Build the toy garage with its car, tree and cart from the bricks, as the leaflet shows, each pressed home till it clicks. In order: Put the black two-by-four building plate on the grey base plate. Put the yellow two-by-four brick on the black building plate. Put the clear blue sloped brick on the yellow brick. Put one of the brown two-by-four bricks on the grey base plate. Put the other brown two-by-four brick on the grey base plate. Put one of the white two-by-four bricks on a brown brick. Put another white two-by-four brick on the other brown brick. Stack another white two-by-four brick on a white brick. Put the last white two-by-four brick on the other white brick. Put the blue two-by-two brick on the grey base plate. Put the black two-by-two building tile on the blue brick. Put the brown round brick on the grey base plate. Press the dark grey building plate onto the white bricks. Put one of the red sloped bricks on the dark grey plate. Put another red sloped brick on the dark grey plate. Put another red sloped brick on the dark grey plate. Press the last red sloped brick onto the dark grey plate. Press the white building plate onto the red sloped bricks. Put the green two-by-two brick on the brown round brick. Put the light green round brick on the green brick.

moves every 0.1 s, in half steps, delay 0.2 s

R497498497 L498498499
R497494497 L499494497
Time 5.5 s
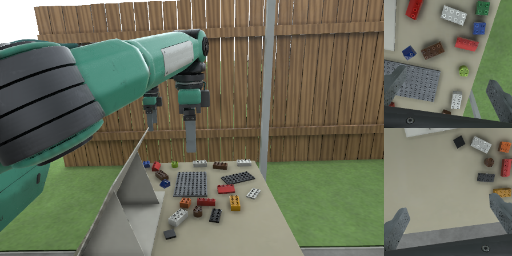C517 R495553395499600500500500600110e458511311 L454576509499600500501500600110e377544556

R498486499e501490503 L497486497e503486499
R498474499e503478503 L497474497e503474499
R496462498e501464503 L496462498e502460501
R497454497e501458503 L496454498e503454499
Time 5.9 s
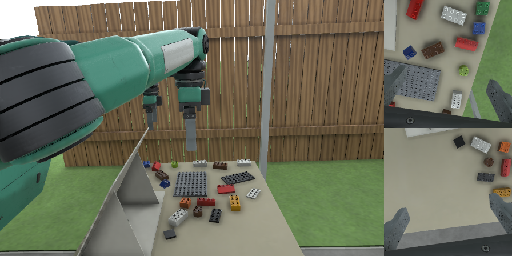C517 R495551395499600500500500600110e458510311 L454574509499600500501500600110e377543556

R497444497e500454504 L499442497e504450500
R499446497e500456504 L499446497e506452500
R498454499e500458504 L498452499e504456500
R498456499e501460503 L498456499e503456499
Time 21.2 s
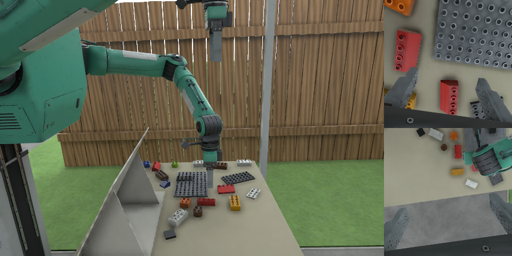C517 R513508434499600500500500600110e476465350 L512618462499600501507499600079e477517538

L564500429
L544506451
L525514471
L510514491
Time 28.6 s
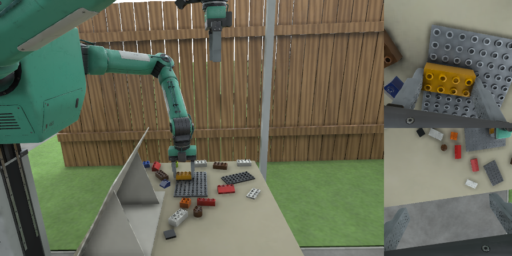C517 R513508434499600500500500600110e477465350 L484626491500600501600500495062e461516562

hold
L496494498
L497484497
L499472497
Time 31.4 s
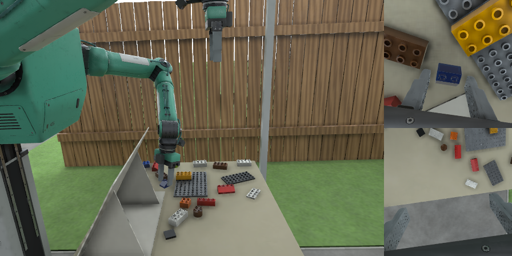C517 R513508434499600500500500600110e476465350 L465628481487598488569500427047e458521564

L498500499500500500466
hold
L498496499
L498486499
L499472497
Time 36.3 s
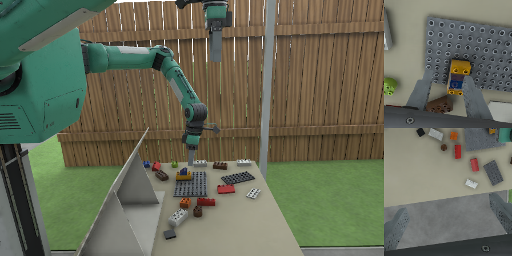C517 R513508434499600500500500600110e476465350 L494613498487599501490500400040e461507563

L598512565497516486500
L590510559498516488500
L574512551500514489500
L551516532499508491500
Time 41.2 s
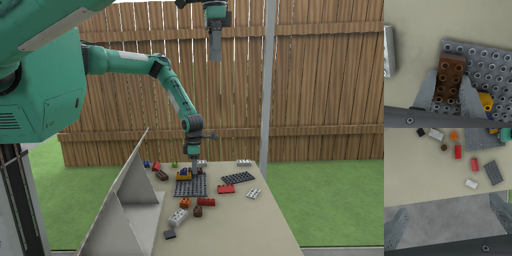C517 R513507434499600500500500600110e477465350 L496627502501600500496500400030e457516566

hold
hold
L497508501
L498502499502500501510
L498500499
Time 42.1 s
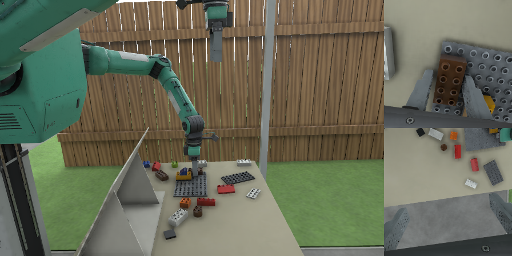C517 R513508434499600500500500600110e476465350 L496628503500600500496500400040e457517566

L496466498
L490446498500496500500
L477430497500488500500
L451434493500476500500
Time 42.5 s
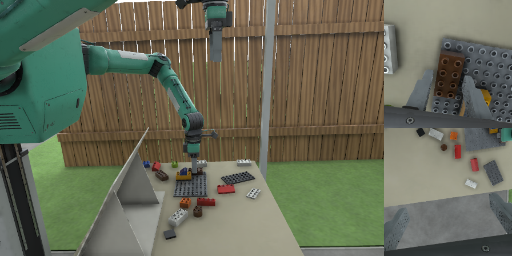C517 R513508434499600500500500600110e476465350 L496624502500600500496500400040e456515567

L423450492500464500539
L398474490500450500500e464498528
L382494487500442500500
L386514487500444500500
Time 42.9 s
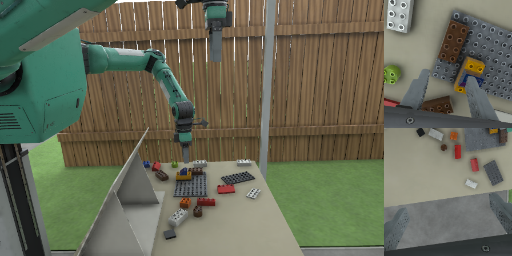C517 R513508434499600500500500600110e476465350 L484612501500600500516500401061e450510573

L404528490500452500500
L438538493500468500500
L466542494499484502500
L486534496499494502500
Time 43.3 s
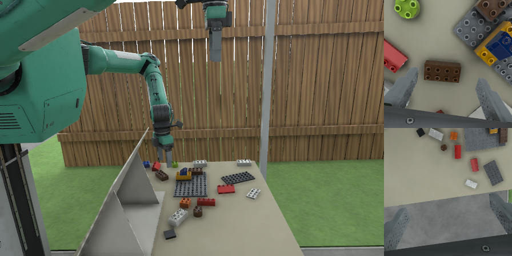C517 R513508434499600500500500600110e476465350 L463615499501600500551500414079e442515578

L496520498
L499508497
hold
L498498499
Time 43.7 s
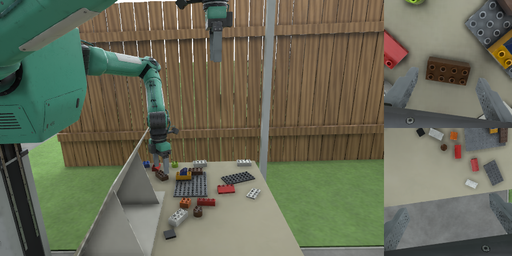C517 R513508434499600500500500600110e477465350 L460622499500600500555500417079e442520578

hold
L498500499
L497510497
L495522496
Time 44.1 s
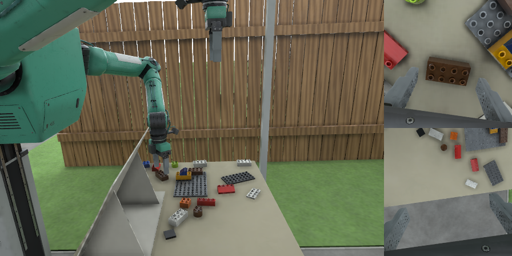C517 R513508434499600500500500600110e477465350 L460622499500600500555500417079e442520578

L494528498
L496526498
L498518499
L498510499503500499460e512502492
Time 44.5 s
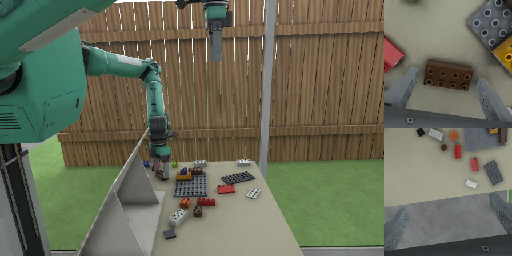C517 R513508434499600500500500600110e477465350 L460627499500600500555500416079e443523576

L499502497501500498460
L499500497500500500460
L498498499500500500460
L498496499500500500490
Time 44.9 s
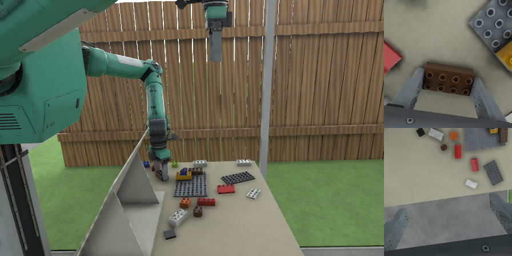C517 R513508434499600500500500600110e476465350 L460629499500600500555500417063e444523575

L498484499500500500490
L499468497500500500490
L499446497
L502430496500498500500
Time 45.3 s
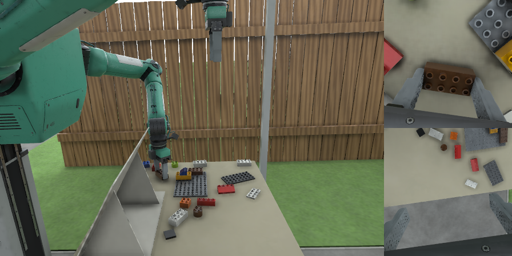C517 R513508434499600500500500600110e476465350 L460627499500600500555500417062e444522576

L515436489500486500500
L533450477500472500500
L559466462500454500500
L582480450500438500500e561500454
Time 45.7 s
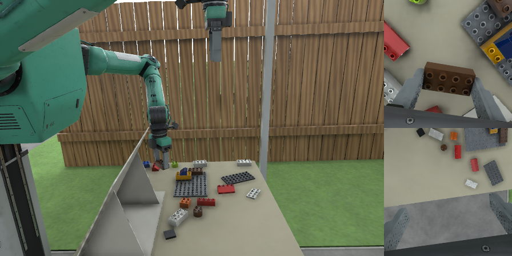C517 R513508434499600500500500600110e476465350 L463613497500600500563500422062e443516578

L596490443500430500500
L598496441500428500500
L590504447500432500500
L578510453499438497500
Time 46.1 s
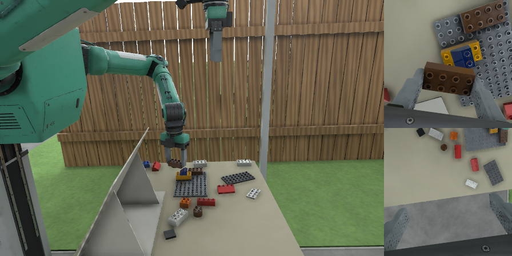C517 R514508434499600500500500600110e477465350 L482611486499600500592501461062e456518567

L555522467499456497500
L533536479501472498500
L513548490
L503550497
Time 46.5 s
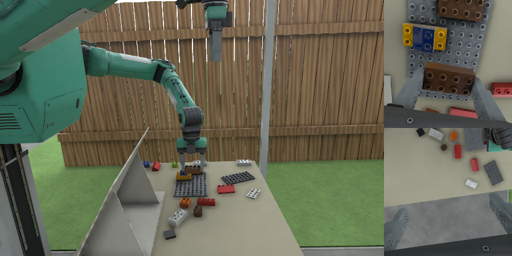C517 R513508434499600500500500600110e477465350 L495615479500600500600500492062e462522559

L499538502500500500500
L498520499
hold
L496500498
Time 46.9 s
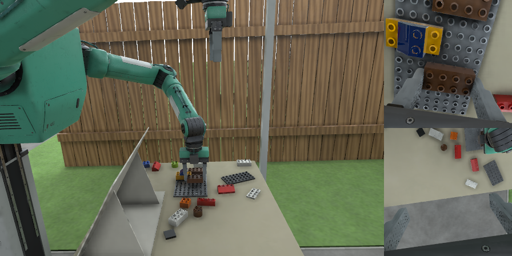C517 R513508434499600500500500600110e476465350 L496624478500600500600500496062e463528556

hold
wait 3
L498502499e505500493
L497508497e506502492
L497510497e506504492
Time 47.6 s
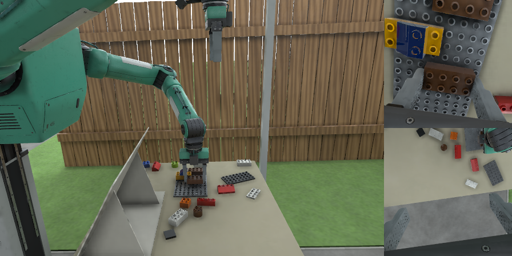C517 R513508434499600500500500600110e476465350 L496625478500600500600500495062e463529555

L499508497
L498500499
L498496499
L498504499
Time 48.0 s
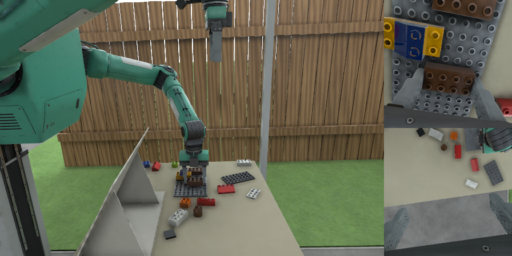C517 R513508434499600500500500600110e476465350 L496627478500600500600500495062e464529555

L497512501
L496520500
L495524502
L495524502
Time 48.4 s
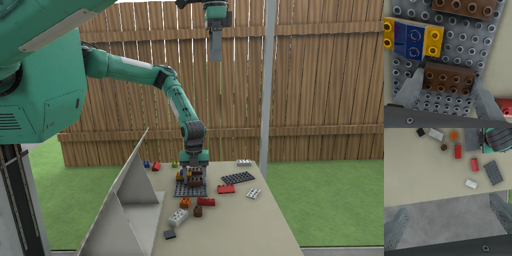C517 R513508434499600500500500600110e476465350 L496627478500600500600500495062e464529555

hold
hold
hold
L497508501
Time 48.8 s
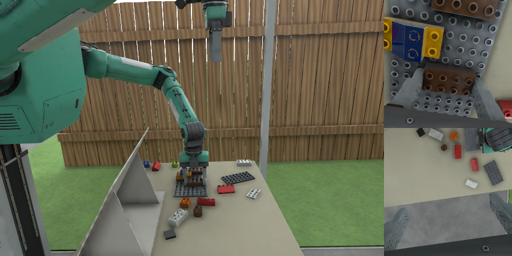C517 R513508434499600500500500600110e477465350 L496628478500600500600500495063e464530554

L498502499502500501510
L498500499
hold
hold
L496496498
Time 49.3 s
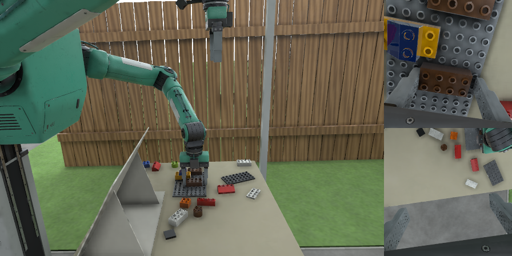C517 R514508434499600500500500600110e476466350 L496628478500600501600500495072e464530554

L496484498
L500466500
L510446506
L523434518
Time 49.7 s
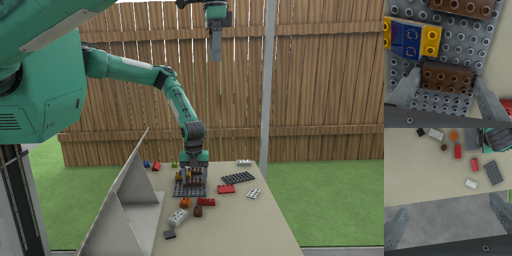C517 R513508434499600500500500600110e476465350 L496625478500600501600500495072e464528555

L547440539e493462521
L571452558500498500507e495462517
L591468573
L600482581
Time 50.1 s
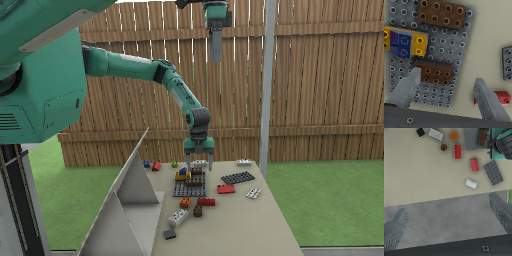C517 R513508434499600500500500600110e476465350 L505613486500600501600500496079e462521559

L605490585
L605496585
L606500583
L602506582499498497500e525512465
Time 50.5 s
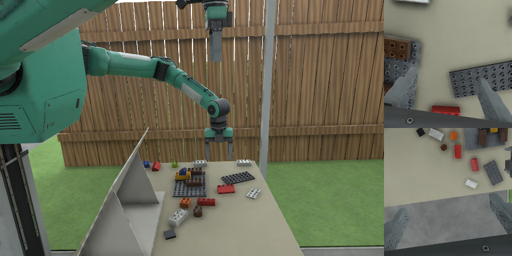C517 R513508434499600500500500600110e476465350 L525611501499600501600501496079e462519560

L599514579
L587526571
L560538549
L532542527
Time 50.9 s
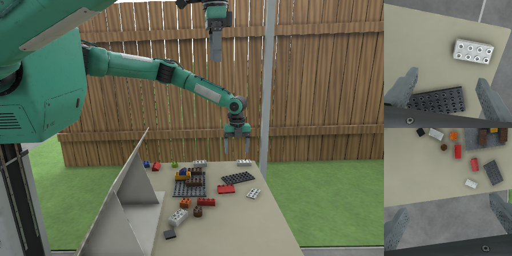C517 R513508434499600500500500600110e476465350 L547613518500600500600500497079e466521554

L511534509
L502520501
hold
L497500497500500500500
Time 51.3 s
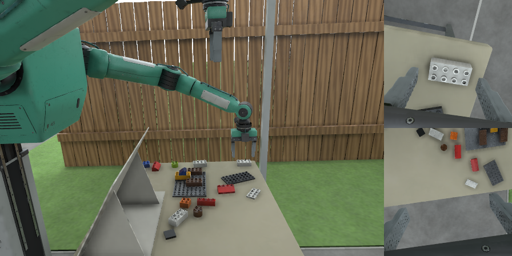C517 R513508434499600500500500600110e476465350 L554621524500600500600500497079e470528546

hold
hold
hold
hold
hold
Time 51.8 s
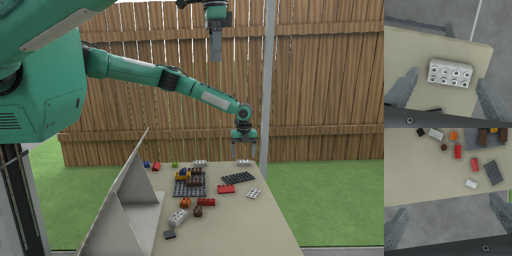C517 R513508434499600500500500600110e476465350 L554622524500600500600500497079e470529545

L496496498
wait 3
L500510494
L504522491
L502530490
L500526496
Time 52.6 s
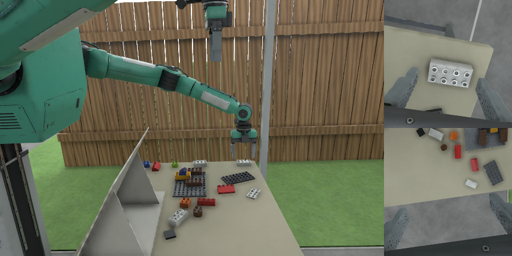C517 R513508434499600500500500600110e476465350 L554622524500600500600500497079e470530545

L497518497
L496508498502500501460
L496502498502500501460
L498498499500500500460
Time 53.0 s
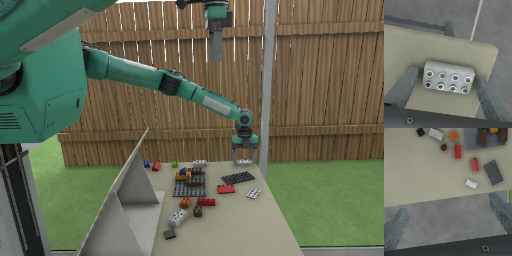C517 R513508434499600500500500600110e476465350 L555628522500600500600500497079e471534540

L498498499500500500490
L496496498501500498490
L497482497501500498490
L494466498e505480509
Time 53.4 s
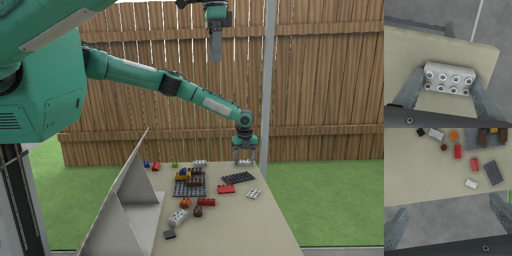C517 R513508434499600500500500600110e476465350 L555629523500600500600500497062e471534540

L485454494e500468522
L466450488
L433458474
L403468463
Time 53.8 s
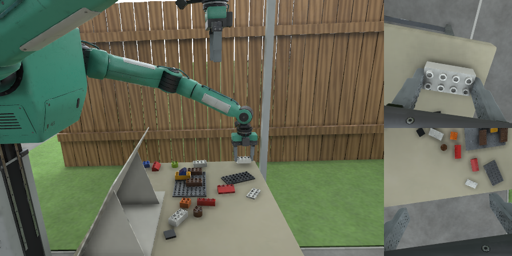C517 R513508434499600500500500600110e476465350 L554624522500600500600500497062e470529544

L381478457499502502500
L374486454499502502500e459478557
L369490451e459480550
L371490450e464490539
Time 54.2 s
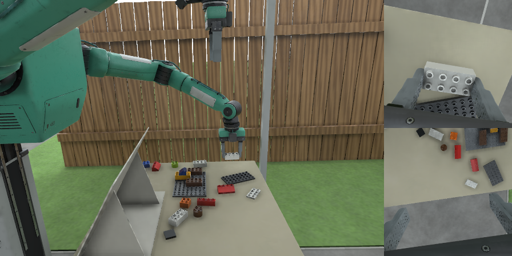C517 R513508434499600500500500600110e476465350 L536617516501600500600499497062e462523559

L376492454e467496532
L387498459500502500500e472500525
L417510470e484508513
L448520480e496514500
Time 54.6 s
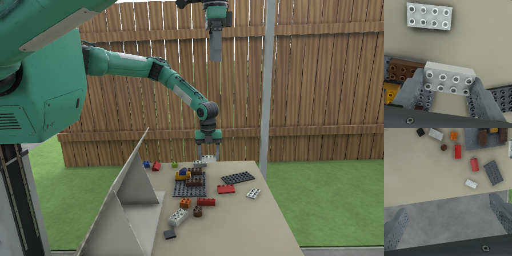C517 R513508434499600500500500600110e476465350 L509615506500600500600500496062e453519569

L476520490
L493514495
L499508497
hold
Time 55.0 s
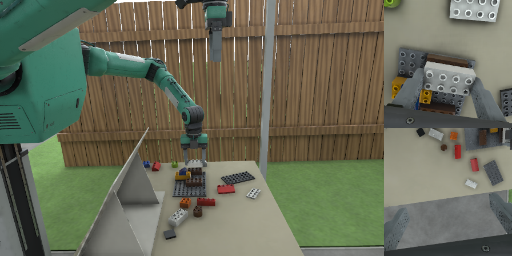C517 R513508434499600500500500600110e476465350 L497618502500600500600500496062e450521571

hold
hold
hold
hold
L500498500
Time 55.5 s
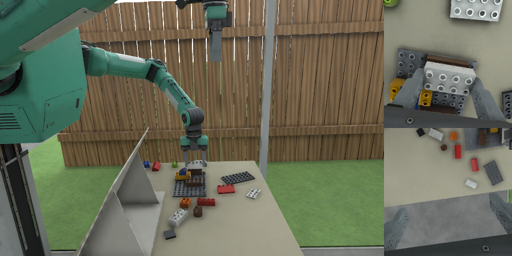C517 R513508434499600500500500600110e476465350 L497620502500600500600500495062e450521571

hold
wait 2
L494502498
L493506497
L493510497
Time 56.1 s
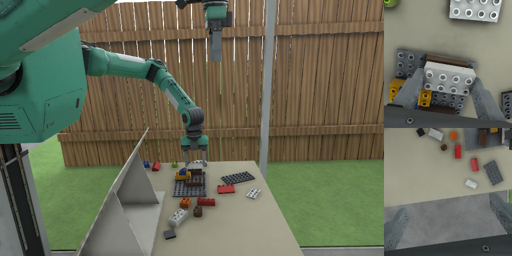C517 R513508434499600500500500600110e476465350 L497620502500600500600500495062e450521571

L496508498
L496500498
L499494497
L498502499
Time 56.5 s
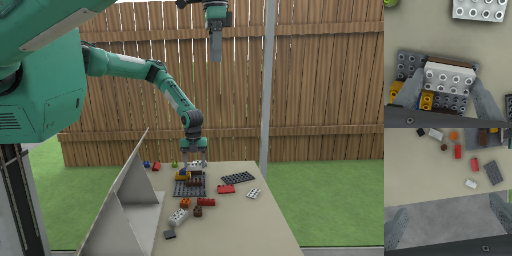C517 R513508434499600500500500600110e476465350 L496622502500600500600500495062e450522571

L498514499
L496518500
L495524502
hold
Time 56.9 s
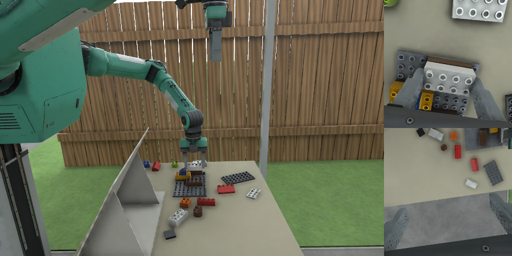C517 R513508434499600500500500600110e477465350 L496622502501600500600499495062e450523571

hold
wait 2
L496508500
L498502499502500501510
L498500499
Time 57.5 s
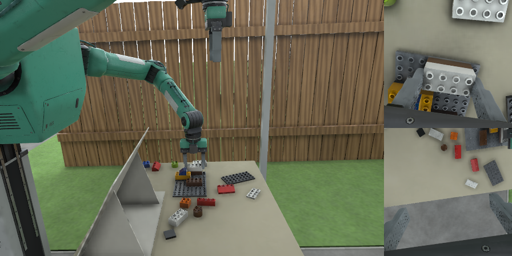C517 R513508434499600500500500600110e477465350 L496623502501600500600499495062e450523571

hold
hold
L497494497
L499484497
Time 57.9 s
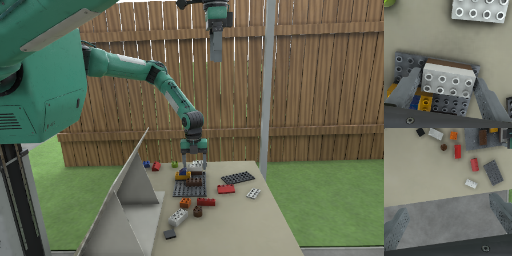C517 R514508435499600500500500600110e477465350 L496623502500600500600500495072e451524570

L499472497
L496458490500502500500
L493450475500506500500e510478496
L489456443500512500500e528484479
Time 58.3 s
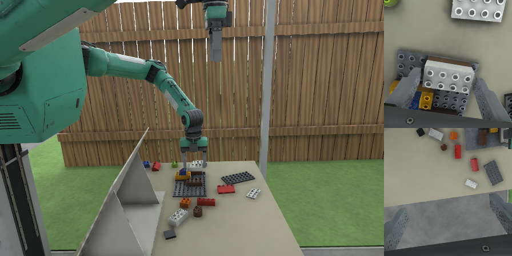C517 R513508434499600500500500600110e476465350 L496621502501600500600500495072e450522571

L483468412500518500475e546498458
L477482389499522502500e560508439
L478490378500524500500
L475496373500526500500
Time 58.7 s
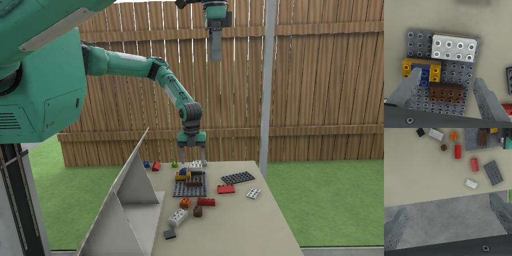C517 R513508434499600500500500600110e476465350 L494612488501600500599499485050e458520564

L474496372500526500500
L472498375500526500500
L473500374500526500500e555518395
L476504375500526500500e549518388
